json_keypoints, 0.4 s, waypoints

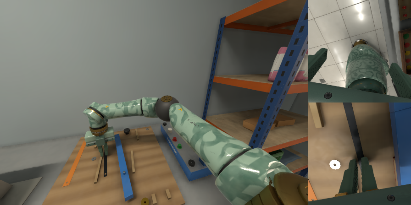R 654 -170 30, 0 2 -100, -37 -93 -2, 8. L 330 351 63, -7 -1 -100, 49 -87 -3, 110. Base. Head -46 20. Camera 220 -66 424, 65 -67 -35, -72 -70 0
{"right": {"points": [653.8, -171.8, 149.6, 659.6, -156.7, 29.8, 649.0, -183.0, 29.4]}, "left": {"points": [338.3, 351.5, 182.8, 361.9, 294.1, 61.2, 297.8, 407.2, 64.9]}, "base": [0.0, 0.0, 0.000], "head": [-0.800, 0.355]}

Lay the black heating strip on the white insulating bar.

{"right": {"points": [654.9, -174.0, 144.5, 663.4, -153.4, 24.6, 647.2, -193.6, 24.4]}, "left": {"points": [339.1, 350.5, 182.8, 362.5, 293.3, 61.2, 298.4, 406.4, 65.1]}, "base": [-0.2, -0.2, 0.000]}
